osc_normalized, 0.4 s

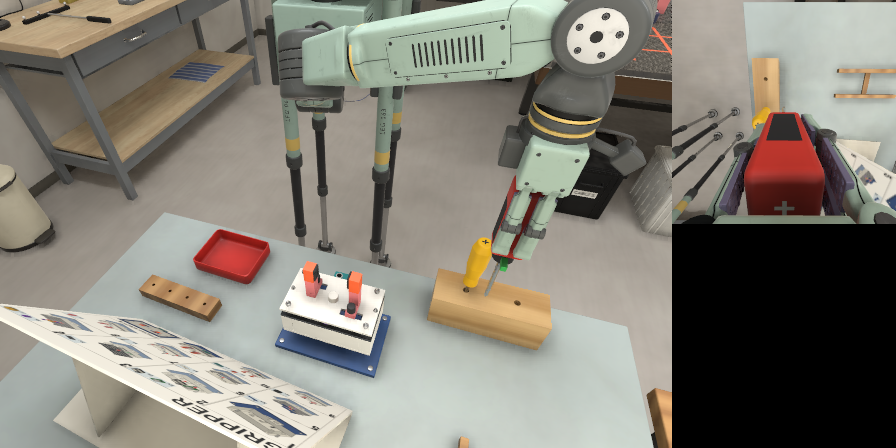R 660 405 275, 0 0 -100, 100 -5 0, 41. Base. Camera 1063 290 631, -69 -21 -70, -28 96 -2

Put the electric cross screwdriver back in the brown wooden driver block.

[-0.233, 0.313, -0.179, 0.000, 0.000, 0.000, 0.47, 0.000, 0.000, 0.000]
